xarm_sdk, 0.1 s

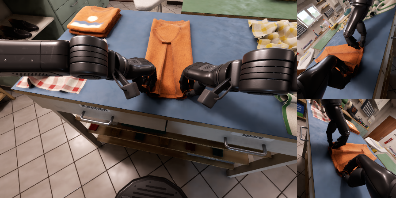R 444 -62 876, 8 7 -99, 76 64 11, 0, tips 17 41 123, 21 56 125, 4 57 125, -13 53 122, -28 55 110. L 444 72 876, 8 -7 -99, -76 64 -11, 3, tips 16 -40 122, 21 -57 124, 4 -59 124, -13 -56 122, -28 -58 109. Base. Head 9 46. Camera 159 12 1241, 55 10 -83, 15 -99 -3
right.set_servo_cartesian([443.9, -61.9, 876.5, 173.8, -0.1, 130.4])
right.set_gripper_position(3)
right.move_thumb(16.5, 41.3, 122.7)
right.move_index(20.8, 56.3, 124.8)
right.move_middle(3.9, 57.2, 124.8)
right.move_ring(-12.6, 53.4, 121.8)
right.move_little(-27.9, 55.3, 109.6)
left.set_servo_cartesian([443.7, 71.7, 875.8, -173.9, -0.1, -129.8])
left.set_gripper_position(25)
left.move_thumb(16.2, -40.0, 122.4)
left.move_index(21.2, -56.7, 124.1)
left.move_middle(4.0, -59.1, 124.0)
left.move_ring(-12.7, -55.6, 121.7)
left.move_little(-28.0, -57.7, 109.3)
base.move(0.0, 0.0, 0.0)
head.move(8.6, 45.7)

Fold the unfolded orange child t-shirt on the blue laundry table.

right.set_servo_cartesian([444.2, -61.3, 875.6, 173.8, -0.1, 130.3])
right.move_thumb(16.4, 47.0, 120.6)
right.move_index(20.8, 51.2, 123.7)
right.move_middle(4.0, 54.6, 123.9)
right.move_ring(-12.6, 52.0, 121.8)
right.move_little(-27.2, 53.7, 109.6)
left.set_servo_cartesian([444.7, 70.8, 874.8, -174.0, -0.1, -129.8])
left.set_gripper_position(5)
left.move_thumb(16.2, -45.0, 121.4)
left.move_index(21.2, -53.6, 123.1)
left.move_middle(4.0, -57.5, 123.9)
left.move_ring(-12.7, -54.0, 121.6)
left.move_little(-28.0, -56.6, 109.3)
base.move(0.1, 0.0, 0.0)
head.move(8.5, 45.7)
